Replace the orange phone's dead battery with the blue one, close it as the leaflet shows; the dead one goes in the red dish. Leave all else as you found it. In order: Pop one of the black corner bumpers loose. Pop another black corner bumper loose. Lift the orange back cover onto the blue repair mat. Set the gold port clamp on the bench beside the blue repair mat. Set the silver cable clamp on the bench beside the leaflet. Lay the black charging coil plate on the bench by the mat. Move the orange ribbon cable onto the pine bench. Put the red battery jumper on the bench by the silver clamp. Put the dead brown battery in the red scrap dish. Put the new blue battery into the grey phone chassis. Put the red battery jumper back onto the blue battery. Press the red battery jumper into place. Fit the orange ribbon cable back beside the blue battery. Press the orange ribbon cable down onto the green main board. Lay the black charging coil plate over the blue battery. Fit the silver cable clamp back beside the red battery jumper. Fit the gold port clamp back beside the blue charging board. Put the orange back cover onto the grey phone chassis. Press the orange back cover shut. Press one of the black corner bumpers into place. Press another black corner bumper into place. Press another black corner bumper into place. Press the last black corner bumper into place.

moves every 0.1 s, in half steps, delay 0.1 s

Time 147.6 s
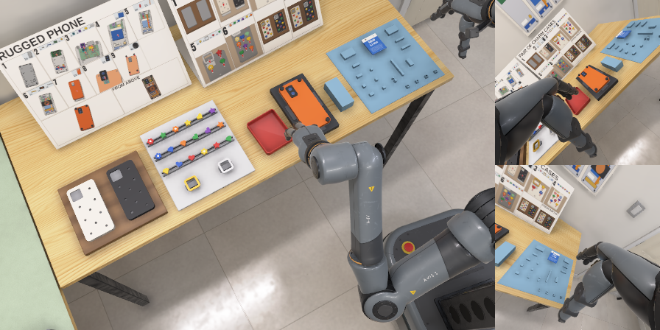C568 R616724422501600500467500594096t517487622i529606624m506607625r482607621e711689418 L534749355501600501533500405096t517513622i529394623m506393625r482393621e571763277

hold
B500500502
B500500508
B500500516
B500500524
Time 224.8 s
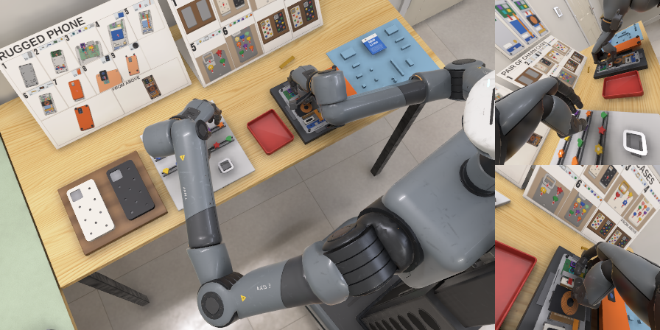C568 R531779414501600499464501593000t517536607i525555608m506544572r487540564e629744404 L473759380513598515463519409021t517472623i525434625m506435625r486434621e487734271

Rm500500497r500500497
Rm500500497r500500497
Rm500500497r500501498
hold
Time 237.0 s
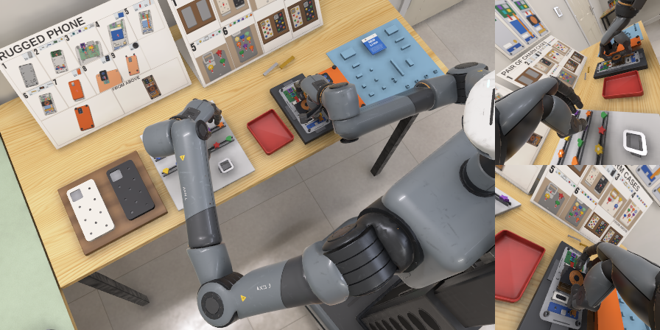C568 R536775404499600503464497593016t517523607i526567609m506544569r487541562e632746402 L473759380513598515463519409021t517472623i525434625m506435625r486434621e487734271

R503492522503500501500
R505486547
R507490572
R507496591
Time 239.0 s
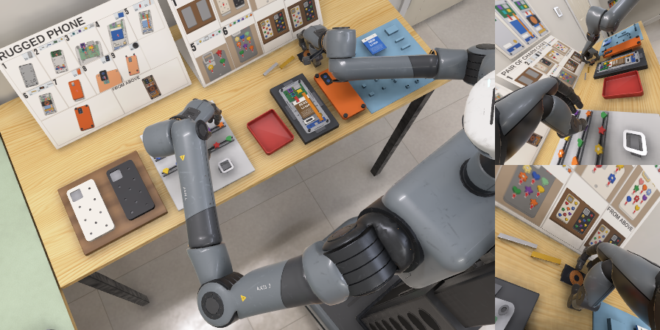C568 R540785452498600504463496593016t517523607i526568609m506544569r487541561e639737409 L474759380513598515463519409021t517472623i525434625m506435625r486434621e487734271

hold
Ri500498500
Rt500500501i500499500
Rt500499500i500501500
Rt500498500i500502500
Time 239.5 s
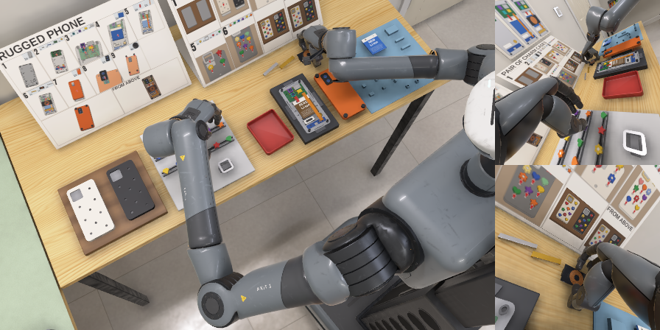C568 R540785452498600504463496593016t517523607i526568609m506544569r487541561e639737409 L474759380513598515463519409021t517472623i525434625m506435625r486434621e487734271

Rt500496500i500503500
Rt500496500i500504500
R500502500t500494501i501509500m500500502r500500502
Ri501507500m500500504r500499503
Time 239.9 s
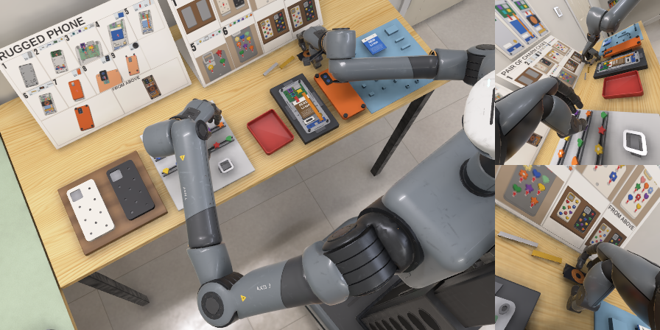C568 R540786452498600504463496593022t517519607i526572609m506544569r487541562e639738409 L473759380513598515463519409021t517472623i525434625m506435625r486434621e487734271

Rm500500504r500499504
Ri500501500m500500503
Rt500499500m500500502r500500502
hold
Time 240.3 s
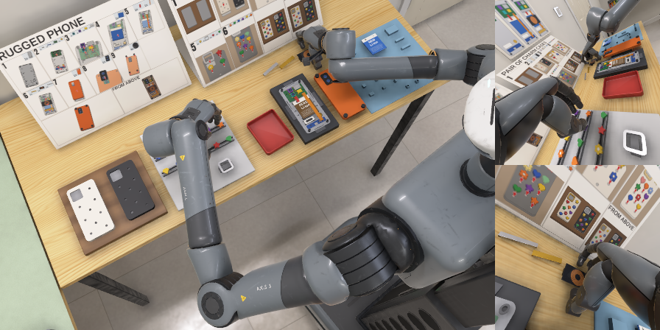C568 R540786452499600504463496593029t517516608i527577609m506544575r487540566e639738409 L473759380513598515463519409021t517472623i525434625m506435625r486434621e487734271

Rt500499500
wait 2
R500486500t500505500i499495500
R500472500t500511500i499489500
R501464502t500511500i499488500e502486513
R500464500499500498500t500509500i499489500
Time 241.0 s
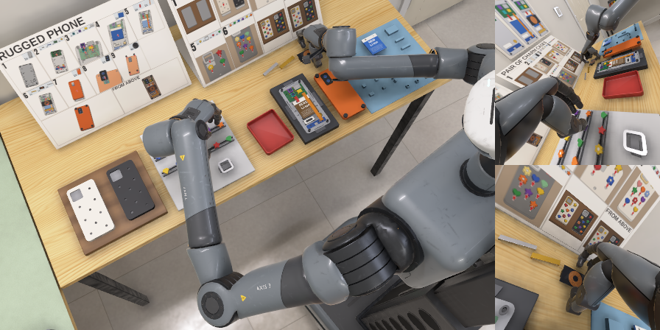C568 R540782452499600504463496593018t517522608i526570609m506544575r487540566e640736411 L473759380513598515463519409021t517472623i525434625m506435625r486434621e487734271

R499466498497498499500i499495500
R498470494498494501500t500504500i499496500
R499482484500484500500t500496500i500499500
R499492472500476500500t501497499i500495499m500500499r500500499
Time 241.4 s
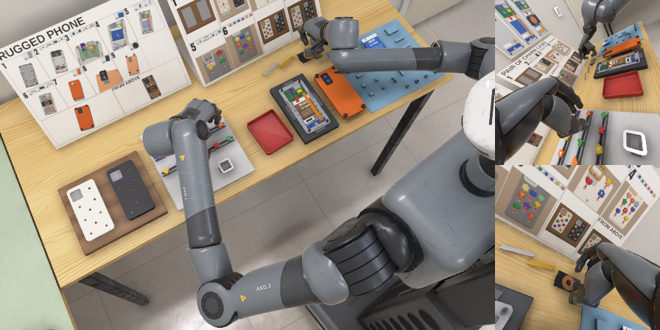C568 R539775451498600503460497592007t517530608i525562609m506544575r487540566e641734412 L473759380513598515463519409021t517472623i525434625m506435625r486434621e487734271

R500498467500470500500t500501500i500499500m500500501r500500501
R499500465500466500500m500500501
R497500466500466500500t500504500r500500501
R496500464500466500500t500501499i500499499m500500499r500500499
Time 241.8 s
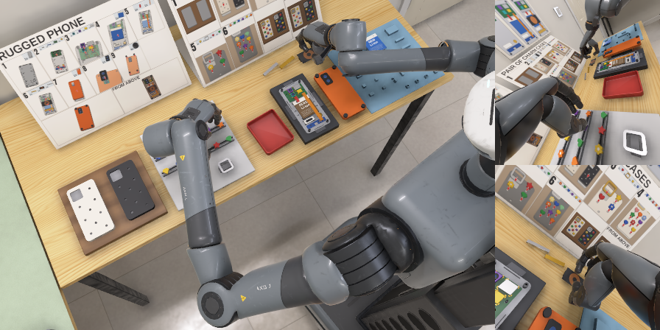C568 R539775444498600503440496580006t517529608i525560609m506544575r487540567e646732412 L473759380513598515463519409021t517472623i525434625m506435625r486434621e487734271

R497500463500466500500t501503498i500496498m500500497r500500497
R497500463498466501500t500500499i500500501m500500499r500500499
R497500463498466501500t500501500i500502501m500500501r500500501e517480508
R497500463500466500500
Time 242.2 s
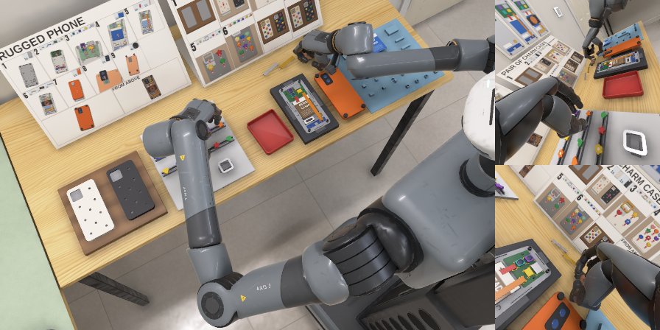C568 R538775436497600502421496562004t518531606i525559608m506544574r487540565e650729413 L473759380513598515463519409021t517472623i525434625m506435625r486434621e487734271

R497498466500466500500t500500501
R496498464497466499500
R497500463497468499500
R497500463500468500500
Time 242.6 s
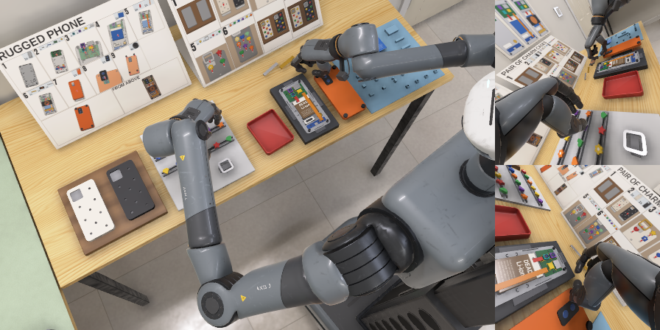C568 R537775428497600501408497539005t518531607i525561609m506544575r487540567e652726414 L473759380513598515463519409021t517472623i525434625m506435625r486434621e487734271

R497500463500466500500
R496500464500466500500
R496498464498466501500
R497500463498466501500
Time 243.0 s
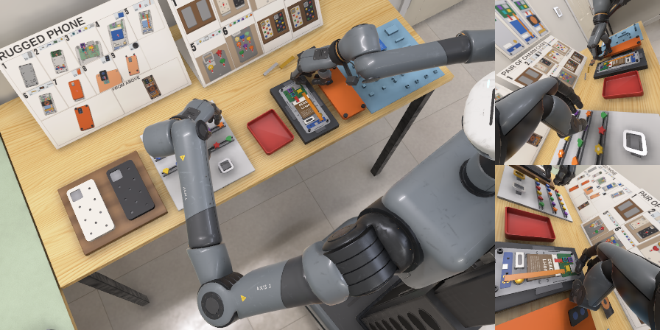C568 R537775420497600501401497515005t518531607i525561609m506544575r487540567e652722416 L473759380513598515463519409021t517472623i525434625m506435625r486434621e487734271

R499500465500466500500
R498502468500468500500
R498510475500478500500
R499518484499488498500
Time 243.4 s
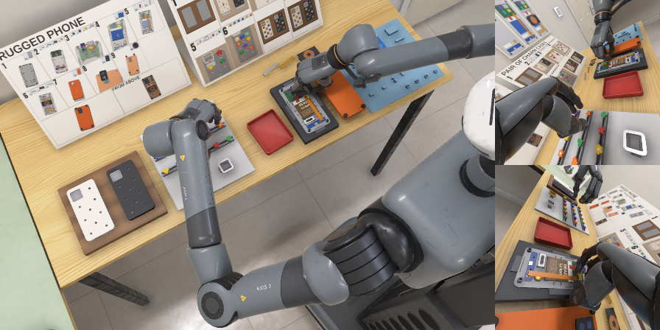C568 R536775412496600500401496490005t518531607i525561609m506544575r487540567e651720418 L473759380513598515463519409021t517472623i525434625m506435625r486434621e487734271

R500512493497494499500
hold
hold
hold
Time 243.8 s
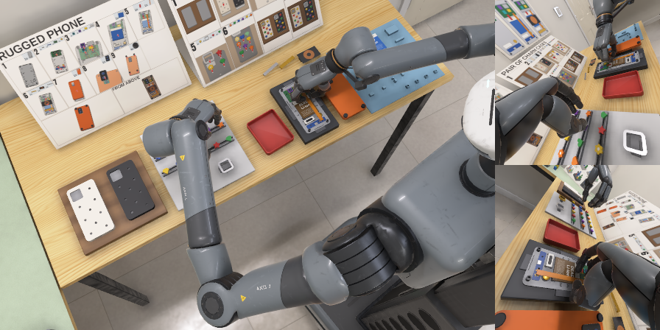C568 R536777411496600499401496486005t518531607i525561609m506544575r487540567e651720418 L473759380513598515463519409021t517472623i525434625m506435625r486434621e487734271

hold
R500506500
R499512503502500499500
R501514502
R500510500
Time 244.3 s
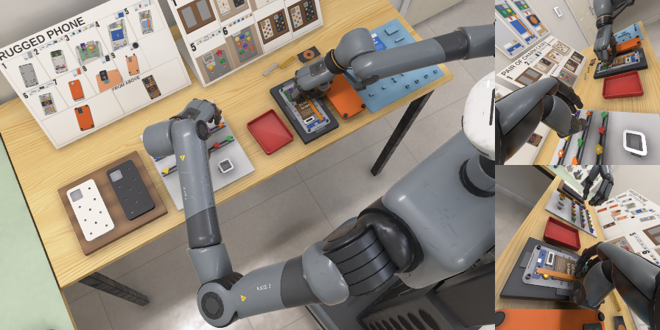C568 R536779411497600499401497486005t518531607i525561609m506544575r487540567e650721417 L473759380513598515463519409021t517472623i525434625m506435625r486434621e487734271

R500506500
hold
Ri500501501
hold
Rt500503500i500498501
Rt500505500i500496501
R500504500t500502500
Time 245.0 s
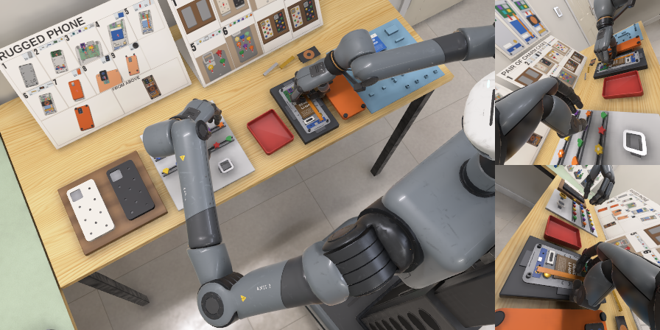C568 R536780411497600499401497486003t517532608i525559609m506544575r487540567e650721417 L474759380513598515463519409021t517472623i525434625m506435625r486434621e487734271

Rt500500499i500495500
R500504500500500500500t500499499i500498500
Rt501503498i500498499m500500499r500500499
Rt501507497i500497498m500500497r500500497
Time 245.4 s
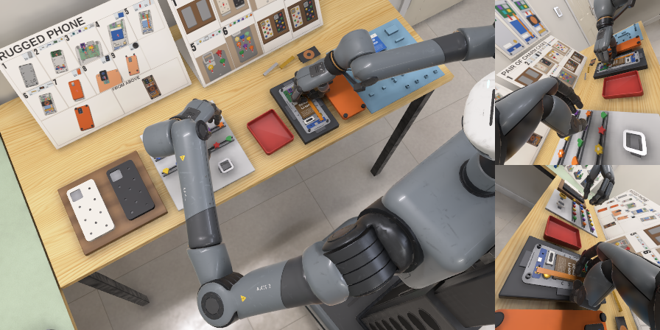C568 R536780411496600499401496486002t517531608i525555608m506544575r487540567e650722417 L473759380513598515463519409021t517472623i525434625m506435625r486434621e487734271

Rt501510496i499495497
Rt501509497m500500497r500500497
Rm500500497r500500497
Rt501503499i500499500m500500497r500500497
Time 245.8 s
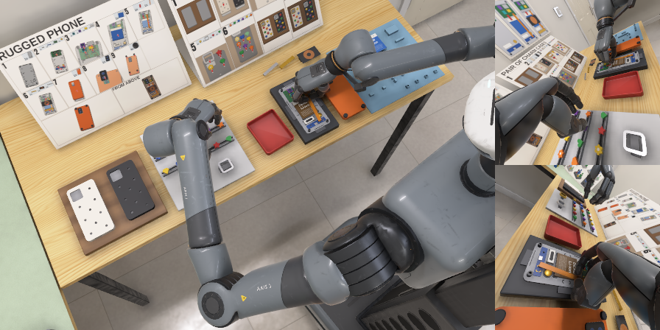C568 R536780411497600499401497486000t517535607i525554607m506544571r487540563e650722417 L474759380513598515463519409021t517472623i525434625m506435625r486434621e487734271

Rm500500497
Rr500501499
hold
hold
R497502499502500492500
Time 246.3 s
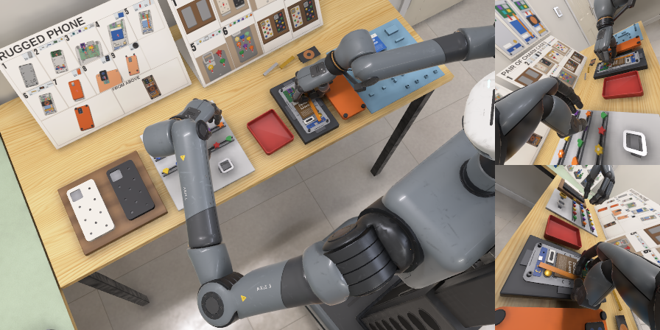C568 R536780411497600499401497486000t517535607i525554607m506544568r487541560e650722417 L474759380513598515463519409021t517472623i525434625m506435625r486434621e487734271

R497502499503500483500
R497502499503500486500
hold
hold
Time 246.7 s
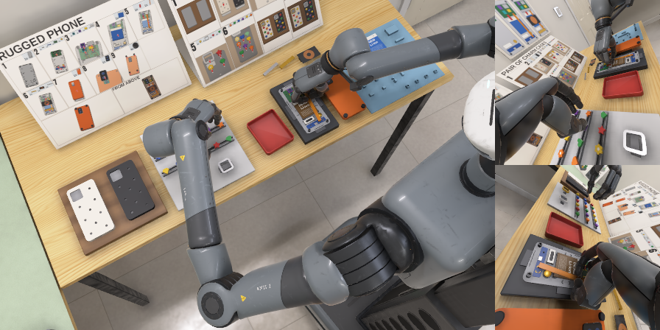C568 R536780411505600501401505486000t517534607i525553607m506544568r487541560e647721419 L473759380513598515463519409021t517472623i525434625m506435625r486434621e487734271

R500500500498500501500
R499498498t501504499i500499500
R499494498499500503500
R499492498501500504500i500498500
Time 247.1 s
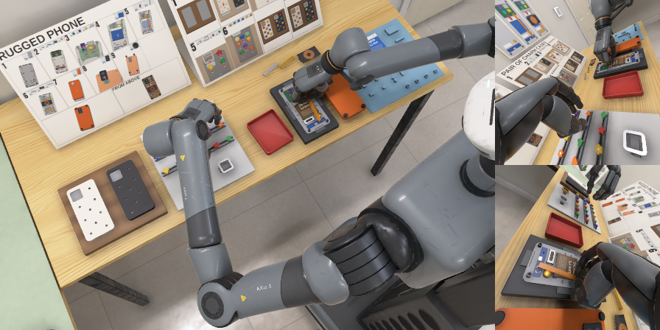C568 R536780411504600500401504486000t517535607i525553608m506544568r487541560e647721419 L473759380513598515463519409021t517472623i525434625m506435625r486434621e487734271

R499492498499500506500m500500499r500500499
R500492500499500506500t501505498m500500498r500501498
R500494500i500498499
R500498500501500502500i500497499
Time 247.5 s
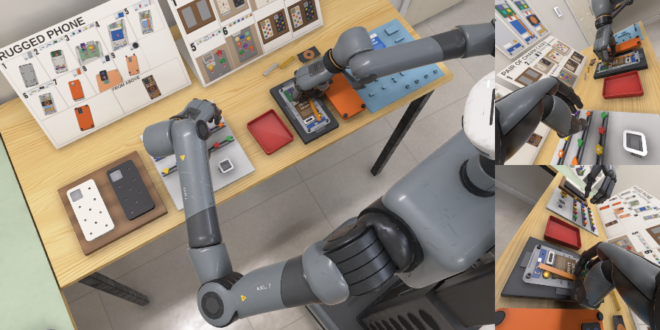C568 R536778411500600500401500486000t517536607i525553608m506544566r487542559e649720418 L474759380513598515463519409021t517472623i525434625m506435625r486434621e487734271

R500500500
R500500500t501502499i500498499
R500496500m500500501r500499501
R500486500499500503500m500500502
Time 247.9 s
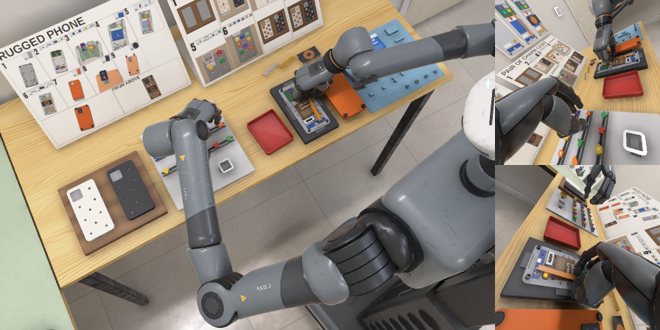C568 R536778411500600500401500486000t517536607i524553609m506544566r487542559e649720418 L473759380513598515463519409021t517472623i525434625m506435625r486434621e487734271

R500474500499500506500r500499502
R494470502499500506500
R482472505
R453482512499498503500
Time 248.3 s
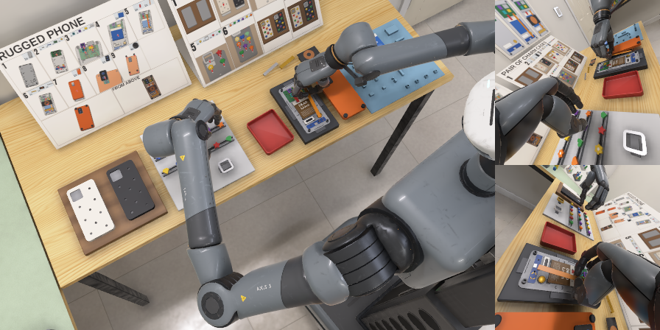C568 R534772412497600500401497486000t517536607i524553608m506544568r487541561e649719419 L474759380513598515463519409021t517472623i525434625m506435625r486434621e487734271

R425492521499494503500
R410498523500494500500e411504510
R406500524500494500500e405498508
R407500523500494500500
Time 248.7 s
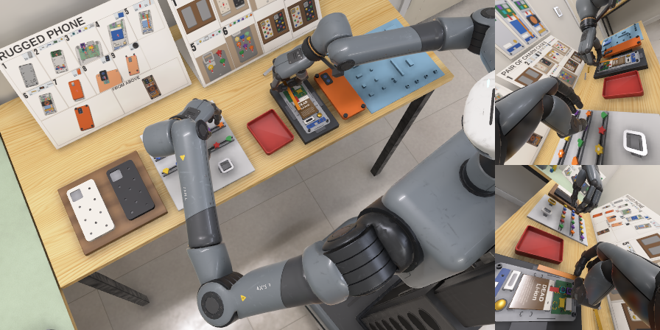C568 R516771416496600499402496482000t517536607i524553608m506544568r487541561e631720421 L473759380513598515463519409021t517472623i525434625m506435625r486434621e487734271

R408498524501494502500
R410500523501496502500t501503499i500497498m500500499r500501499
R416502522501496502500
R441512515m500500498r500501498
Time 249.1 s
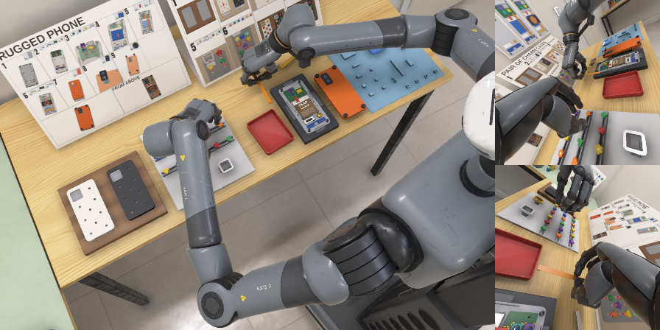C568 R496771421496600498403496478000t517536607i524553608m506544567r487542560e610718419 L473759380513598515463519409021t517472623i525434625m506435625r486434621e487734271

R468524509501498502500
R489534505
R499536503
R503538501t501502499i500498499
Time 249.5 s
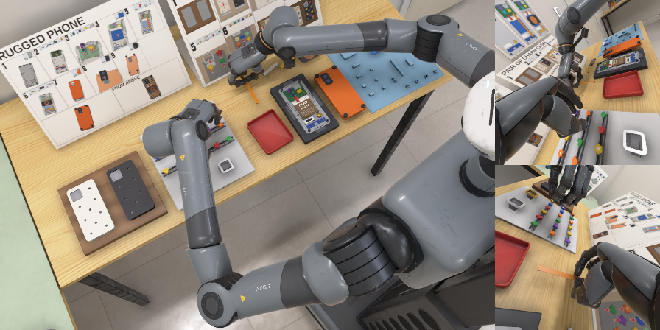C568 R492778423496600498403496477000t517536607i524553608m506544566r487542559e604720416 L474759380513598515463519409021t517472623i525434625m506435625r486434621e487734271

R500536500m500500501r500499501
R499530498m500500502
R500522500r500499502
R502514499
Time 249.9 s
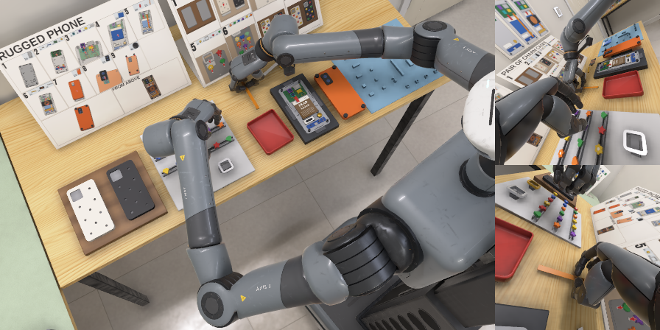C568 R492784423496600499403495477000t517536607i524553608m506544568r487541560e603723414 L473759380513598515463519409021t517472623i525434625m506435625r486434621e487734271

R502510499
R500506500
hold
hold
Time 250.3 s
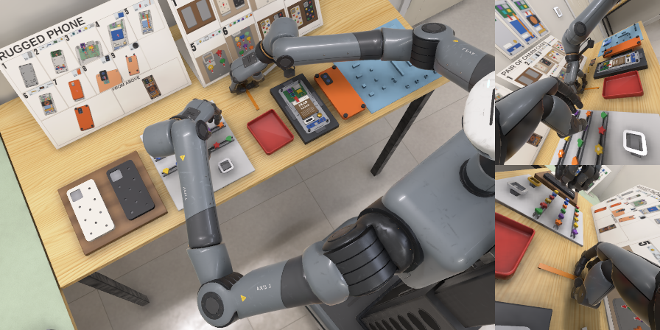C568 R492786423496600498403495477000t517536607i524553608m506544568r487541561e603723414 L473759380513598515463519409021t517472623i525434625m506435625r486434621e487734271

Rt501501500i500499499m500500501
Rm500500501
Rt500499500i500501500m500500499
Rt500498500m500500499
Rt500497500i500503500
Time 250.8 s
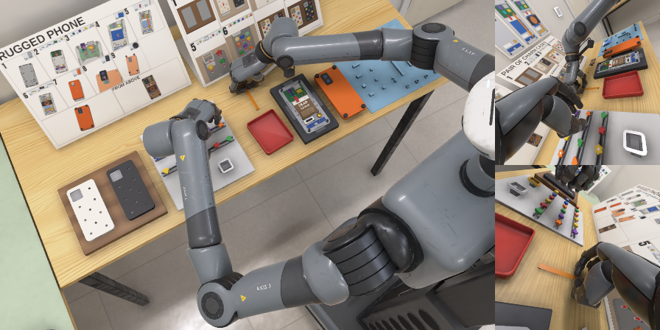C568 R492786422496600498403495477000t517536607i525553608m506544568r487541561e603723414 L473759380513598515463519409021t517472623i525434625m506435625r486434621e487734271

Rt500497500i500503500
Rt500494500i501507500m500500501r500500501
Rt500492500i501507500m500500504r500499503
Rt500493501m500500505r500499504
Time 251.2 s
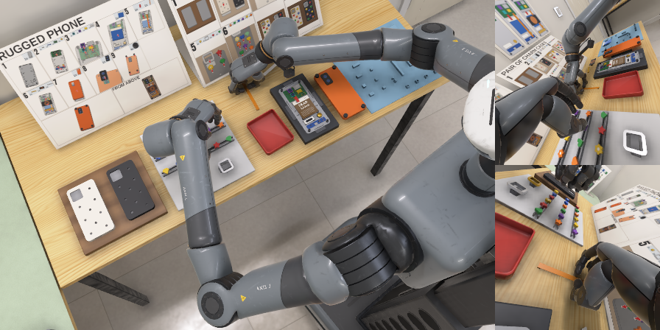C568 R492786423496600499403495477004t517531607i525559608m506544568r487541561e603724414 L473759380513598515463519409021t517472623i525434625m506435625r486434621e487734271

Rt500498501i500503501m500500505r500500504
Rt500502501r500500503
Rt500503500m500500502
hold
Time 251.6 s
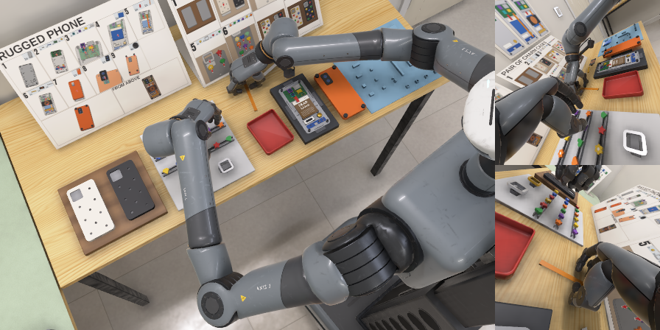C568 R492786422496600499403495477010t517527608i525563609m506544574r487540566e603724414 L473759380513598515463519409021t517472623i525434625m506435625r486434621e487734271

Rm500500501
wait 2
R508500502
R514500503
hold
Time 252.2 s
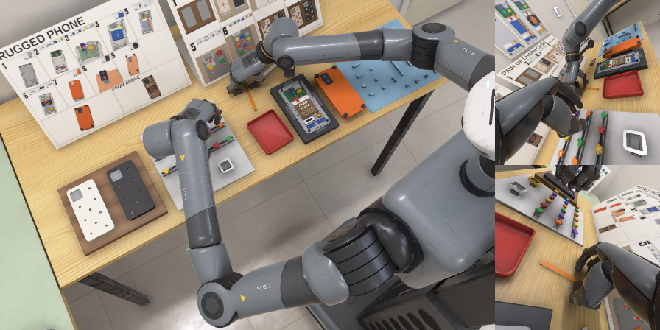C568 R493786423496600499403495477008t517529608i525563609m506544575r487540566e605724414 L473759380513598515463519409021t517472623i525434625m506435625r486434621e487734271

hold
hold
R500484500t500502500i500498500
R500468500t500501499i500498499
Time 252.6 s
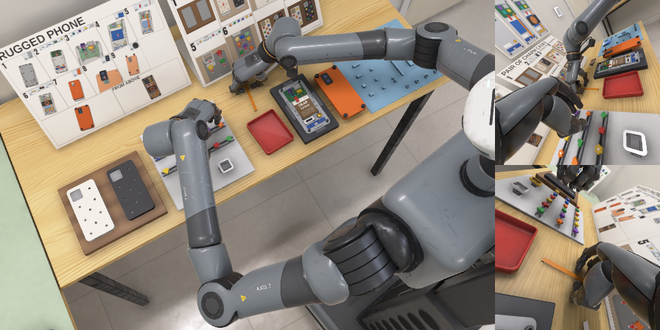C568 R494786423496600499403495477008t517529608i525563609m506544575r487540566e605724414 L473759380513598515463519409021t517472623i525434625m506435625r486434621e487734271

R501464502501500497500t501503498i500496498m500500498r500500498
R502466499t500499500i500499500m500499500r500500501
R508466497t500502499i500498499m500500499r500500499
R519470492t500500501i500501501m500500501r500500501e524486515
